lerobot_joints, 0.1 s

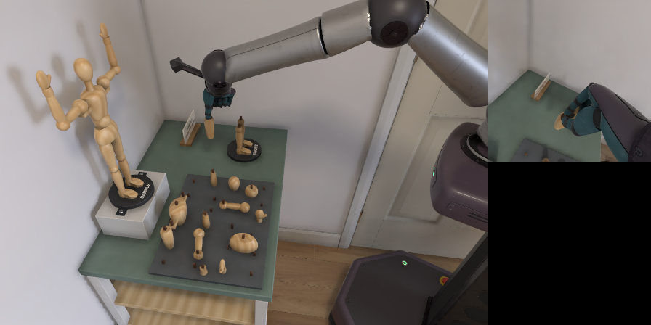R joints -30 59 -17 56 -28 55 109, 741 155 218, 24 10 -97, 39 -92 0, 0, tips 15 36 124, 16 54 126, 7 44 67, -10 41 59, -22 41 53. Torso joints 680. Camera 218 763 745, 41 -62 -67, -84 -55 -1
{"j1.pos": -29.8, "j2.pos": 59.1, "j3.pos": -16.6, "j4.pos": 56.2, "j5.pos": -28.4, "j6.pos": 54.8, "j7.pos": 109.1, "grip.pos": 0, "thumb_x.pos": 14.8, "thumb_y.pos": 36.5, "thumb_z.pos": 124.4, "index_x.pos": 16.3, "index_y.pos": 53.7, "index_z.pos": 125.8, "middle_x.pos": 6.6, "middle_y.pos": 43.9, "middle_z.pos": 66.9, "ring_x.pos": -9.9, "ring_y.pos": 40.7, "ring_z.pos": 59.5, "little_x.pos": -21.5, "little_y.pos": 41.0, "little_z.pos": 53.2, "t1.pos": 680.3}

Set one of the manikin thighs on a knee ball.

{"j1.pos": -26.1, "j2.pos": 53.5, "j3.pos": -16.0, "j4.pos": 63.1, "j5.pos": -30.6, "j6.pos": 51.9, "j7.pos": 107.3, "grip.pos": 0, "thumb_x.pos": 15.8, "thumb_y.pos": 42.4, "thumb_z.pos": 122.8, "index_x.pos": 17.0, "index_y.pos": 48.2, "index_z.pos": 123.9, "middle_x.pos": 6.5, "middle_y.pos": 43.9, "middle_z.pos": 67.4, "ring_x.pos": -10.1, "ring_y.pos": 40.4, "ring_z.pos": 60.0, "little_x.pos": -21.1, "little_y.pos": 41.0, "little_z.pos": 53.1, "t1.pos": 679.7}
